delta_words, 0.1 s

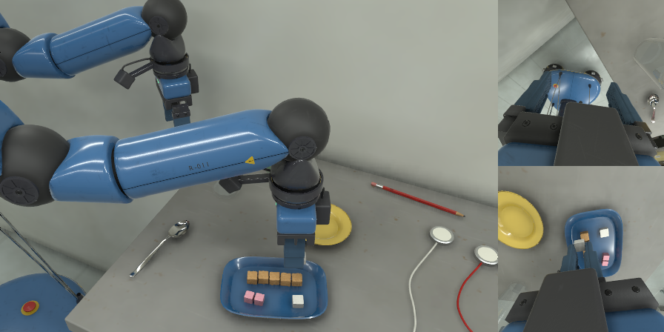R 66 527 447, 4 100 1, -5 1 -100, 15. L -142 509 755, 0 100 0, 34 0 -94, 94. Camera 589, 0 63 78, 100 0 0

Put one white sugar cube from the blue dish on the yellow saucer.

R right 24 down 2 away 50 tipaway 1 tipright 2 close 15 L right 0
